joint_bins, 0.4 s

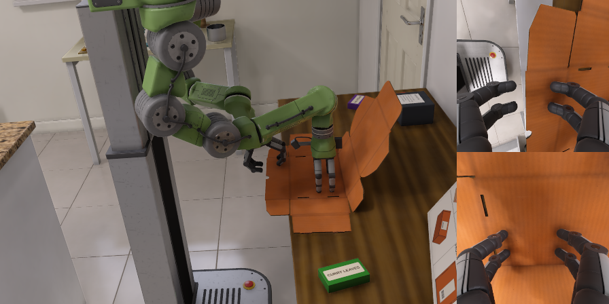R joints -26 -23 63 59 138 122 76, 418 -33 17, 1 0 -100, 3 100 0, 79, tips 19 -48 147, 18 47 146, -18 46 146, -18 -49 146. L joints -45 -44 15 126 136 100 12, 262 96 -6, 34 -1 -94, 94 -4 34, 48, tips 19 32 131, 18 -32 131, -18 -32 131, -18 32 131. Torso joints 730. Base. Camera 295 -1319 849, -10 87 -49, 99 6 -11

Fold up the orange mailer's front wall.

128 128 128 128 128 128 128 164 128 129 128 128 128 128 128 129 128 128 128 128 131 129 129 127 129 128 125 98 128 128 128 128 128 128 128 128 128 128 128 128 128 128 128 128
